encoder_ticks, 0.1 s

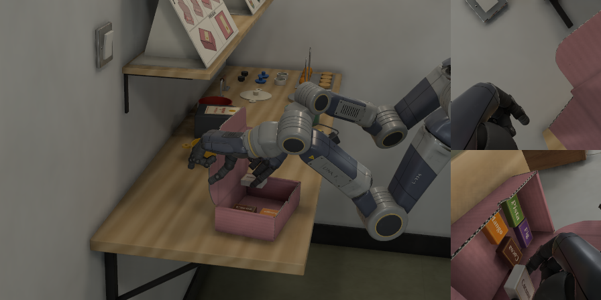R joints -13 49 -41 74 28 -69 -49, 549 146 74, 56 -10 -82, -1 99 -13, 18, tips 16 24 124, 15 70 125, 7 45 62, -10 43 56, -22 41 51. L joints 17 34 17 98 25 -73 -30, 598 374 174, 50 0 -87, -87 0 -50, 23, tips 15 -20 124, 15 -73 126, 7 -43 74, -10 -40 66, -21 -39 59. Torso joints 510. Base. Camera 37 1744 799, 33 -87 -36, -93 -36 2
1906,2608,1583,2886,2367,1266,1489,18,16,24,124,15,70,125,7,45,62,-10,43,56,-22,41,51,2240,2433,2237,3163,2332,1222,1707,23,15,-20,124,15,-73,126,7,-43,74,-10,-40,66,-21,-39,59,510,0,0,2048

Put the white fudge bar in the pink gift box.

1902,2572,1576,2838,2356,1344,1467,3,18,42,119,17,52,120,7,45,62,-11,43,55,-21,41,51,2240,2433,2238,3164,2333,1221,1707,23,15,-20,124,15,-73,126,7,-43,74,-10,-40,67,-21,-39,59,510,0,0,2048
